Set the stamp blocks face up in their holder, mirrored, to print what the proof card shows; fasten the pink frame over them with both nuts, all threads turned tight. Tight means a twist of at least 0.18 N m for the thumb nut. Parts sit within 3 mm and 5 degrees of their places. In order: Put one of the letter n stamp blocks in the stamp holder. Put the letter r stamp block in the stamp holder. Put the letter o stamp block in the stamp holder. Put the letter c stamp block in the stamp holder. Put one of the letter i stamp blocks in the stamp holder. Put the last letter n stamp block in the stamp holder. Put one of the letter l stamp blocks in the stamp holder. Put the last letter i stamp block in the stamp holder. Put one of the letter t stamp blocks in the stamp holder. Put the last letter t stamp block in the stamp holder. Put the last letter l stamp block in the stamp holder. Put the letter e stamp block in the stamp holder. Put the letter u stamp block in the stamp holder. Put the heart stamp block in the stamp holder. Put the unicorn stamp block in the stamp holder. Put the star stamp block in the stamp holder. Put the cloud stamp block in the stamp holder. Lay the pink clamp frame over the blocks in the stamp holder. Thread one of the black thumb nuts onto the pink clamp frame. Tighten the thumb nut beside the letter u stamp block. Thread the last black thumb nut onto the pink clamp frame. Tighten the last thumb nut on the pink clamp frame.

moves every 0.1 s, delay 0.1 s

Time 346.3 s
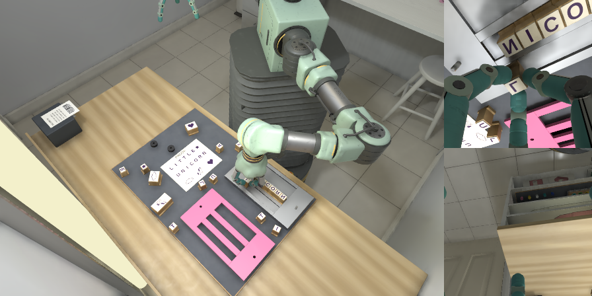C555 R454660528500600500512500401142t500418647i571541647m429541647e469624593 L517703361498600502572503430015t500514646i514493647m485492647e588650360

hold
hold
hold
L499499503499501500500
L498499505497502501500
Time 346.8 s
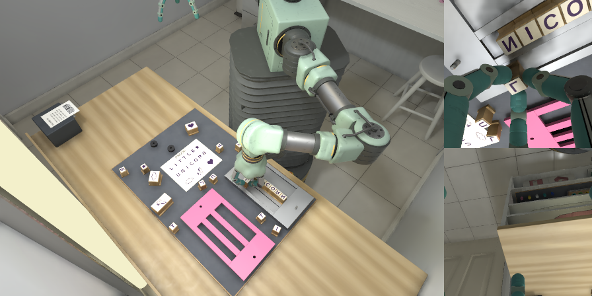C555 R454660528500600500512500401142t500418647i571541647m429541647e469624593 L517703361498600502572503430015t500514646i514493647m485492647e588650359

L498500506
L499501504498502500500
L500502502
L500503501
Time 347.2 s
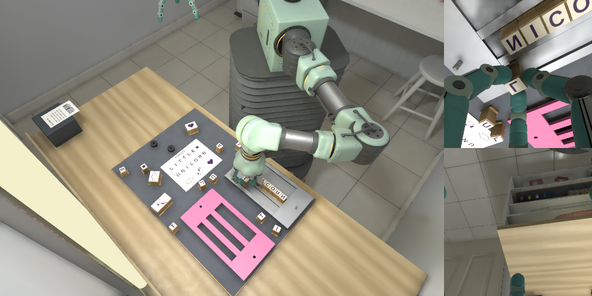C555 R454660528500600500512500401142t500418647i571541647m429541647e469624593 L516704362498600500570501429015t500514646i514493647m485492647e587650359

L500504501
L500504502
hold
hold
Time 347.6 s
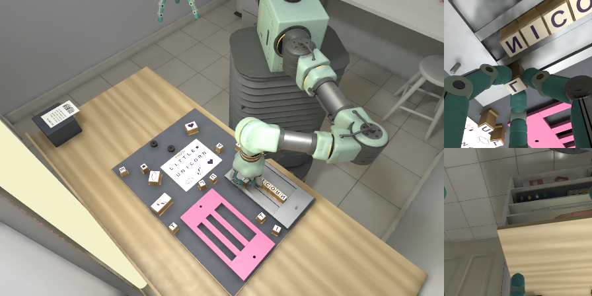C555 R454660528500600500512500401142t500418647i571541647m429541647e469624593 L516705362498600500570501429015t500514646i514493647m485492647e587650359

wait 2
L500498501t500499500i495501498m504501498
L500498500500499501500t500500501i499500500m501500500
Lt500502500i501499500m499499500
L500498500t500503500i502498500m498499500
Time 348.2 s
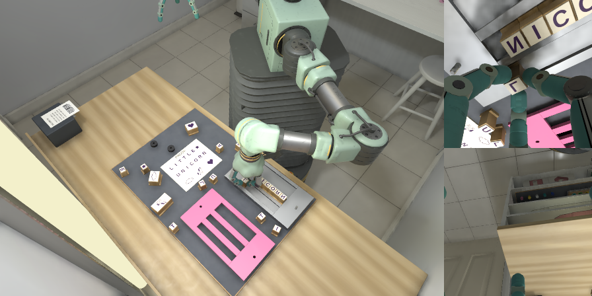C555 R454660528500600500512500401142t500418647i571541647m429541647e469624593 L515705362498600500570502429017t500515647i516492647m484492647e587650359

L500497501500500500500t500504500i503498500m497498500
L500495501t500505500i504497500m496497500
L501488501t500505500m498498500
L502480498
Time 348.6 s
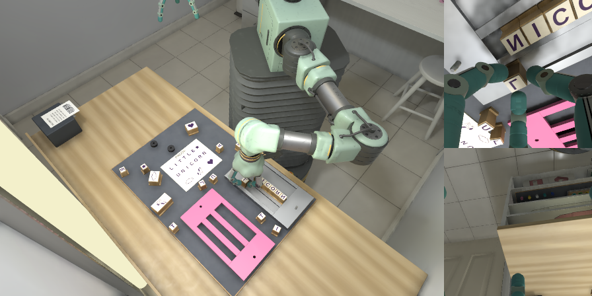C555 R454660528500600500512500401142t500418647i571541647m429541647e469624593 L515704362498600500570502429027t500520646i519490647m480489647e587650359

L509477487500497500500t500502500i500499499
L517480472500494500500t500501500
L527487455500491499500
L534493443500489499500e520496507
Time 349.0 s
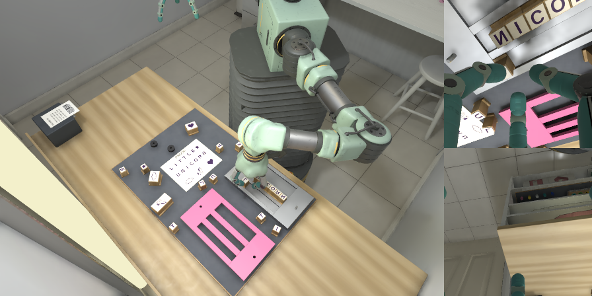C555 R454660528500600500512500401142t500418647i571541647m429541647e469624593 L519698355498600500574502433029t500522646i519489646m480489647e590648360

L537497438500488499500
L536499439500487499500
L533502445499488499500
L528505452499490499500
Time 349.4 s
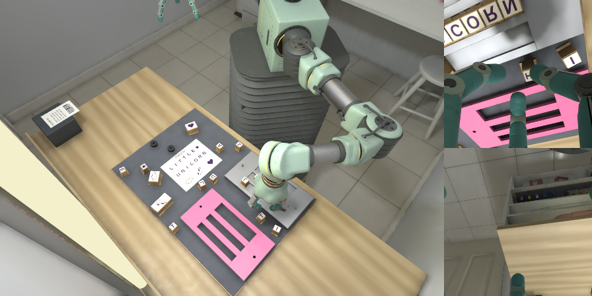C555 R454660528500600500512500401142t500418647i571541647m429541647e469624593 L531698335499600501583501444029t500522647i519489646m480489647e596647362

L522509464499493499500
L515511476499495499500
L509509488
hold
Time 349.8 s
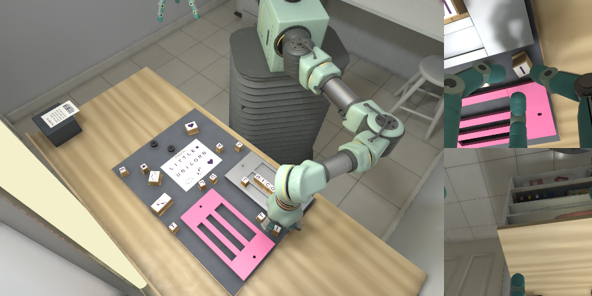C555 R454660528500600500512500401142t500418647i571541647m429541647e469624593 L537702325500600500586500449029t500522647i519489646m480489647e596647363

hold
hold
hold
L500503500
L499508500500501500500
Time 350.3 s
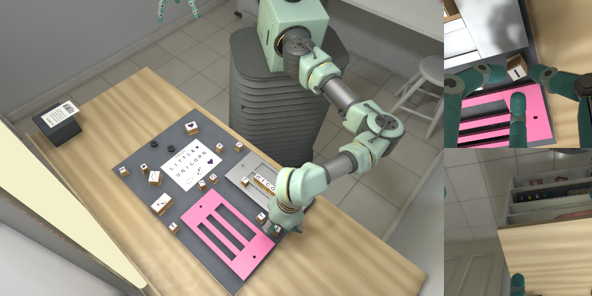C555 R454660528500600500512500401142t500418647i571541647m429541647e469624593 L537702324500600500586500450029t500522647i519489646m480489647e596647363

L499512500
L499513500
L501512501e499509499
L501511501t500496500i497502500m505502499e499509499
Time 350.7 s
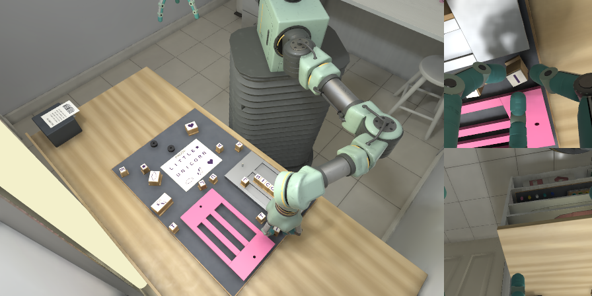C555 R454660528500600500512500401142t500418647i571541647m429541647e469624593 L537707324500600500586500449029t500522647i519489646m480489647e596648362

Lt500495500i496502500m505503499e500506500
L501503501t500495500i496502500m505503500
Lt500495500i496502500m504502500
Lt500495500i501500500m500499500
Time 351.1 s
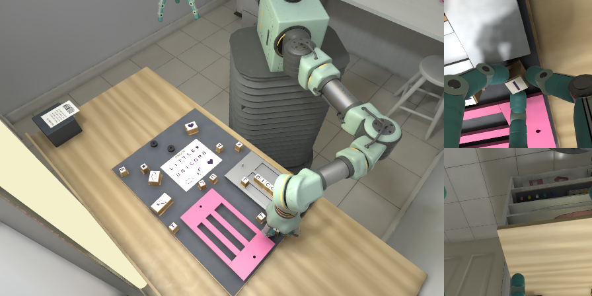C555 R454660528500600500512500401142t500418647i571541647m429541647e469624593 L537709324500600500586500449019t500516647i516491647m484492647e596650362

Lt500495500i501500500
Lt500499499i496502498m504502498
Lt500498498i492504497m508505497
hold
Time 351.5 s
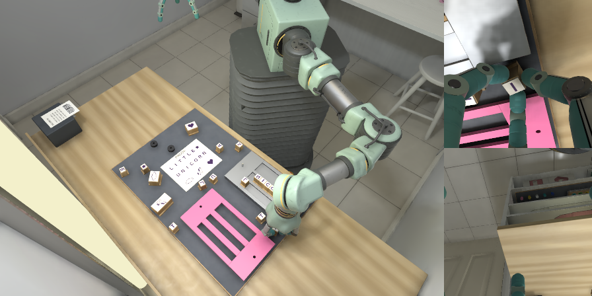C555 R454660528500600500512500401142t500418647i571541647m429541647e469624593 L537709324500600500586500449016t500513646i516492646m485492646e596650362

L501495501t500497499
L501491501
L500483503500501500500m507502497
L498476507
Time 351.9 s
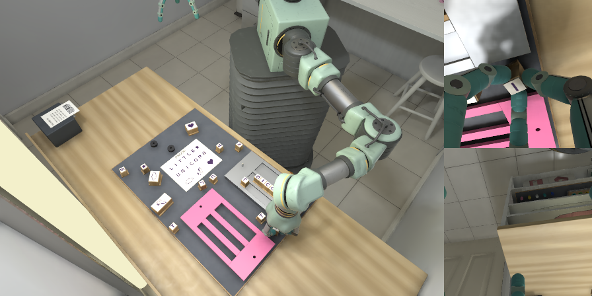C555 R454660528500600500512500401142t500418647i571541647m429541647e469624593 L537707324500600500586500449015t500513646i516492646m485493647e596649362

L493471518500504500500
L487470530501506501500
L481476545501509501500
L476484555501510501500
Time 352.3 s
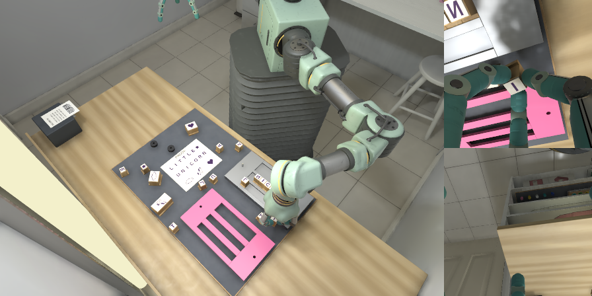C555 R454660528500600500512500401142t500418647i571541647m429541647e469624593 L533698332500600500583501444015t500513646i516492646m486493647e596646363

L474493559501511501500e491506496
L474499558501511501500
L478505550501510502500
L482510542501508501500
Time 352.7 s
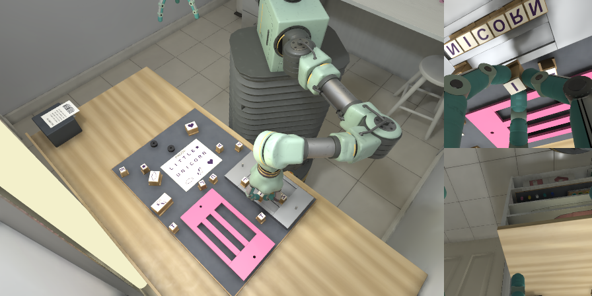C555 R454660528500600500512500401142t500418647i571541647m429541647e469624593 L524698350499600501575501434015t500513646i516492646m486493647e594648361

L488514529501505501500
L493514519501503501500
L497510509
L499505504
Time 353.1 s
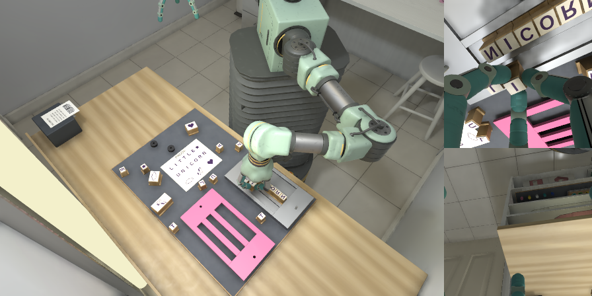C555 R454660528500600500512500401142t500418647i571541647m429541647e469624593 L520702358498600502572503431015t500513646i516492646m486493647e592649361

hold
hold
hold
L500499502499500500500
L498499503498500501500
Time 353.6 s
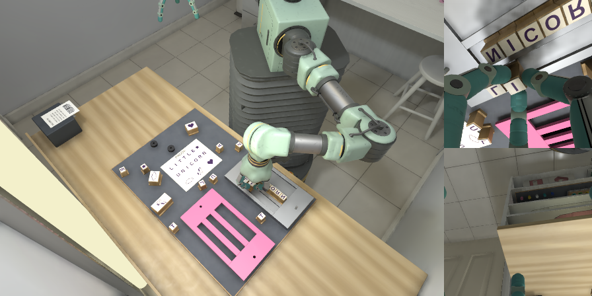C555 R454660528500600500512500401142t500418647i571541647m429541647e469624593 L520703358498600502572503431015t500513646i516492646m486493647e592650361

L498500503
L499501503
L501502502
L501503501
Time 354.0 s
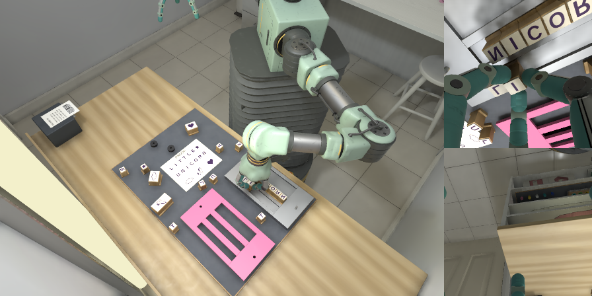C555 R454660528500600500512500401142t500418647i571541647m429541647e469624593 L520704358497600500572502431015t500513646i516492646m486493647e592650361

L500503501
L499503502
hold
hold
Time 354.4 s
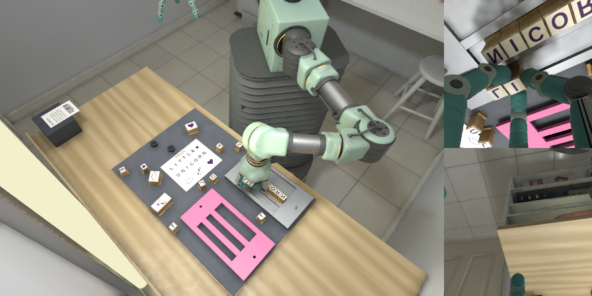C555 R454660528500600500512500401142t500418647i571541647m429541647e469624593 L519705359497600500572502431015t500513646i516492646m486493647e592650361

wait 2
Lt500498499i495502498m506501498
Lt500499499i498501499m503500499
L500498500t500501500i501500500m499500500
Lt500502500i502499500m498499500
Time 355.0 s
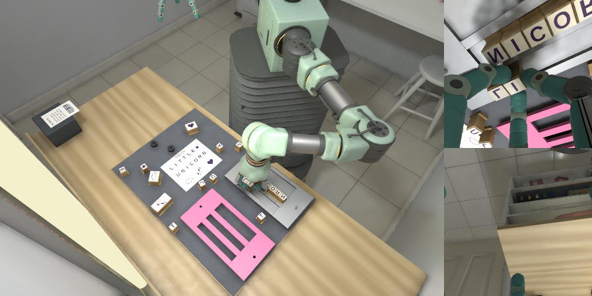C555 R454660528500600500512500401142t500418647i571541647m429541647e469624593 L519705359497600500572503431016t500513646i516492646m485492647e592650361

Lt500503500i503498500m497499500
L501496501t500504500i503498500m497498500
L501488501t500506500i504497500m497498500
L501479499500503500500t500506501m498498500
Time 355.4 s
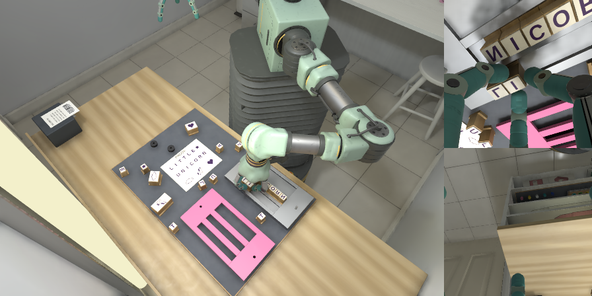C555 R454660528500600500512500401142t500418647i571541647m429541647e469624593 L519705358497600500572503431023t500517646i519490646m482491647e591650360

L503475492499517500500i500499500
L505477484499533499500e499492500
L507484477498546499500m500499500e499493500
L508491474498552499500
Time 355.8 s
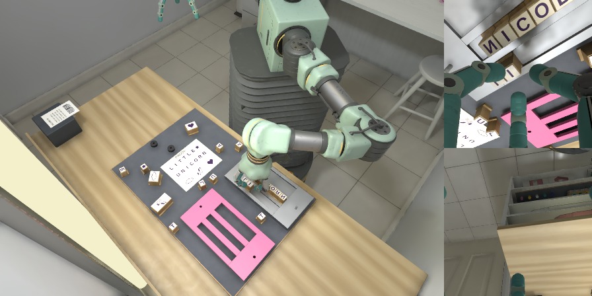C555 R454660528500600500512500401142t500418647i571541647m429541647e469624593 L520698355497600500555502417029t500522647i520489646m481489647e591647361

L508495473498554499500
L508498473499555499500
L508499473499556499500
L508500473499556499500e497492500
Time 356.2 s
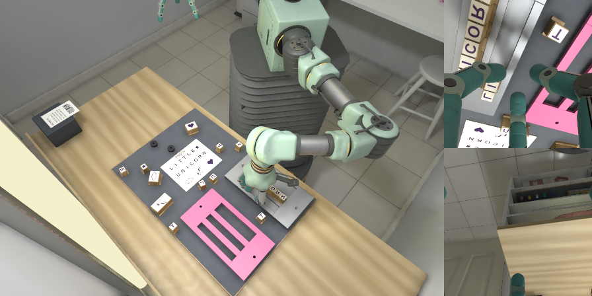C555 R454660528500600500512500401142t500418647i571541647m429541647e469624593 L522697346499600500498500400029t500522647i520489646m481489647e592644361

L508502473499555499500e498495500
L508505474499553500500
L507510479499544500500
L506514484499533500500
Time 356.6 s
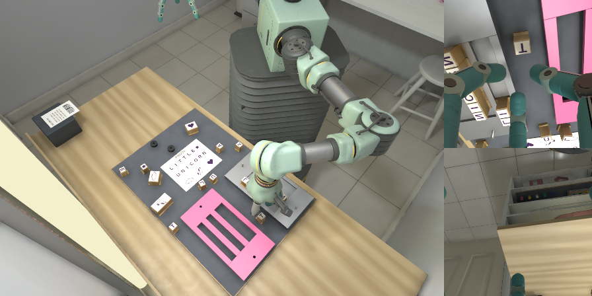C555 R454660528500600500512500401142t500418647i571541647m429541647e469624593 L525698337500600501441500419029t500522647i520489646m481489647e591642361

L504511491499520500500
L502506496
hold
hold
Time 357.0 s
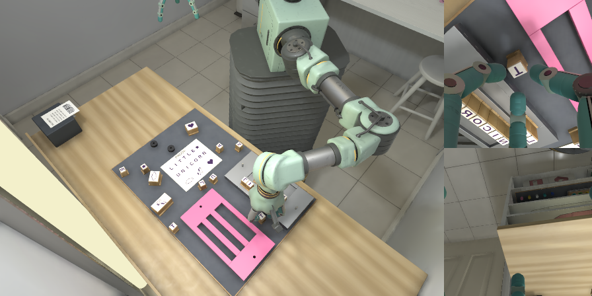C555 R454660528500600500512500401142t500418647i571541647m429541647e469624593 L526702334500600500424500435029t500522647i520489646m481489647e591642361

L501498502500500500500
hold
L500501501
L500506501500499500500
L500511501
L500513501500498500500
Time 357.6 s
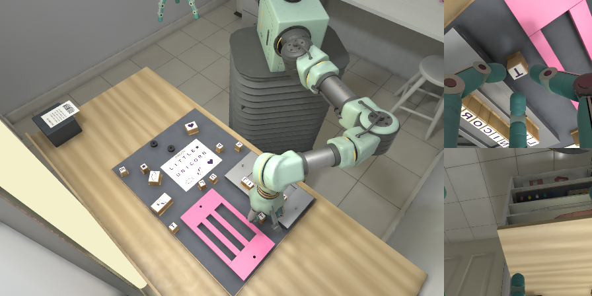C555 R454660528500600500512500401142t500418647i571541647m429541647e469624593 L526703334500600500424500435029t500522647i520489646m481489647e591642361

L501513502
L501511501
L501509501t500494500i496502500m505503500
hold
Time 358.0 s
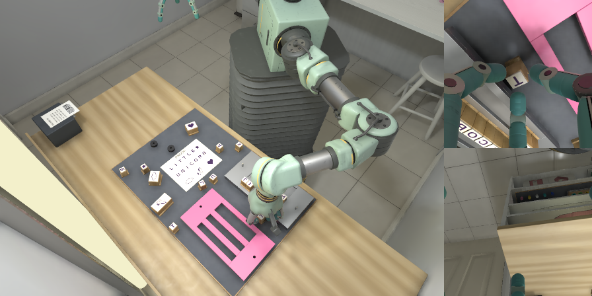C555 R454660528500600500512500401142t500418647i571541647m429541647e469624593 L526708334500600500425500434028t500522647i520489646m481489647e591643361

L501501501500501500500t500494500i496502500m505503500
Lt500494500i496502500m505503500
Lt500494500i500499500m501500500
Lt500498499i497502499m504502498
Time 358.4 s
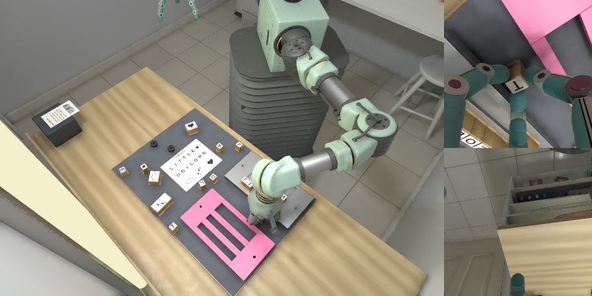C555 R454660528500600500512500401142t500418647i571541647m429541647e469624593 L526709334500600500425500434018t500515647i516491647m485492648e591643361

Lt500497497i493504496m508504495
Li492504496
L501497501m507503497
L500494501t500498499i494501498m506501498
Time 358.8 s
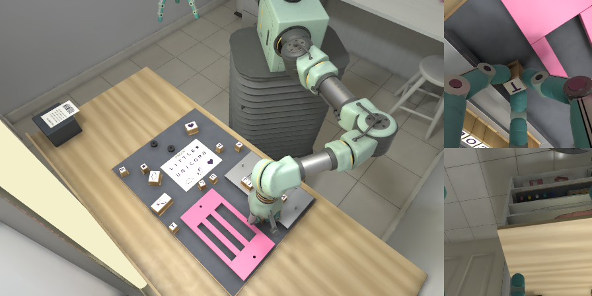C555 R454660528500600500512500401142t500418647i571541647m429541647e469624593 L526709334500600500425500434015t500513646i516492646m486493646e591643361

L500487502500497500500m507501498
L500477505500491500500m507501497
L501471510500479500500i493502497e503500501
L500470517500462501500
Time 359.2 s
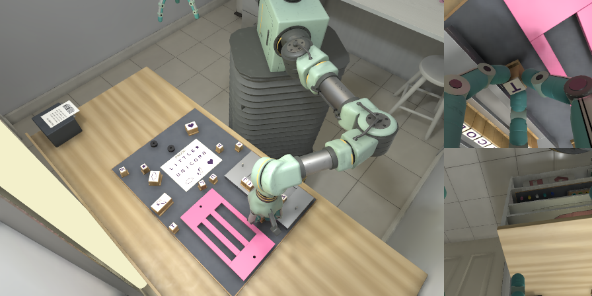C555 R454660528500600500512500401142t500418647i571541647m429541647e469624593 L525705334500600500428500431015t500513646i516492646m486493647e591642361

L500476523501449501500
L499485527501441501500
L499492528502438500500
L499497528502437500500t500499500e503510500
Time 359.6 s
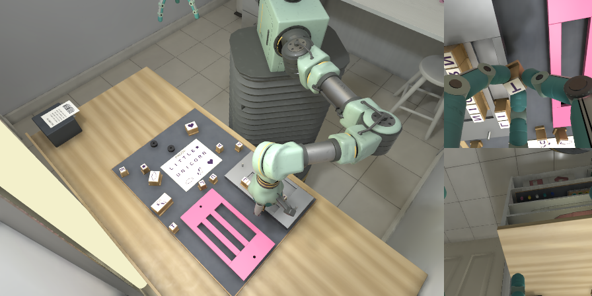C555 R454660528500600500512500401142t500418647i571541647m429541647e469624593 L525698341499600501475500403015t500513646i516492646m486493646e593643362

L499500527502437500500e500513499
L499503527502438500500i493501497e500515499
L500508525502444499500e501515499
L500514520502456500500
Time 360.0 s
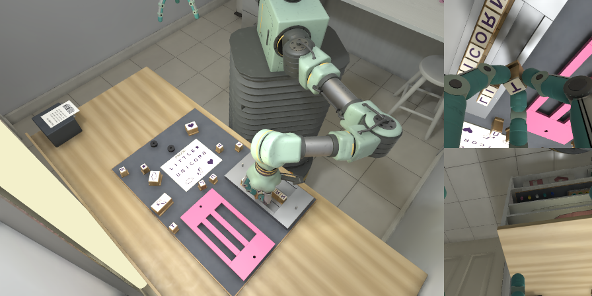C555 R454660528500600500512500401142t500418647i571541647m429541647e469624593 L524698350498600501544502410015t500513646i516492646m486493646e595648362

L500514514502470500500
L500510507501484500500m508501497
hold
L501500502
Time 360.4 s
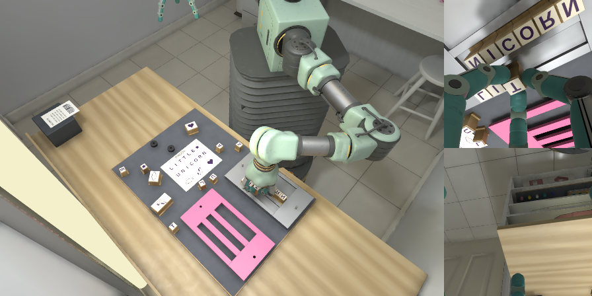C555 R454660528500600500512500401142t500418647i571541647m429541647e469624593 L524703354498600502571503430015t500513646i516491646m486493646e595650362

hold
hold
L499499502499500500500
L498499503
L497500503498500499500
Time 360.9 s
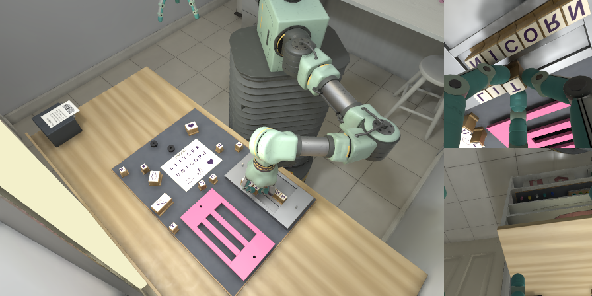C555 R454660528500600500512500401142t500418647i571541647m429541647e469624593 L524703354498600502572503430015t500513646i516491646m486492646e595650362

L499501502
L500502501
L501503501500499500500
L501503502
